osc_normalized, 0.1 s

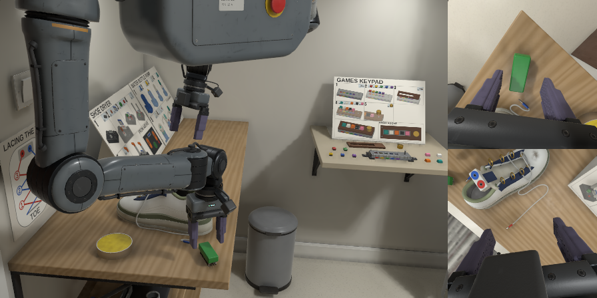R 376 -193 240, -4 26 -97, 99 16 0, 94. L 93 -63 62, 0 1 -100, 28 96 1, 60. Base. Camera -614 481 648, 72 -60 -36, -63 -78 3

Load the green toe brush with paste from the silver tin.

[0.000, 0.000, 0.000, 0.000, 0.000, 0.000, -1.00, 0.000, 0.000, 0.000, 0.000, 0.000, 0.000, -0.28, 0.000, 0.000, 0.000]
